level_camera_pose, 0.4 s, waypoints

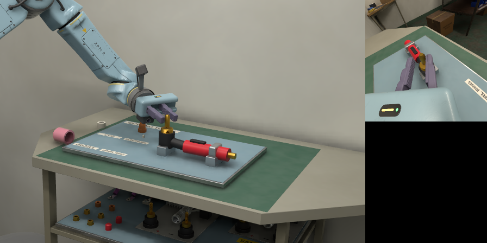R -34 346 1208, 54 18 -82, -84 1 -55, 24. Camera 443, 1 28 96, 100 -4 0
R492586552554518418416501445024

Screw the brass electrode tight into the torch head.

R491586552553519418416500446024
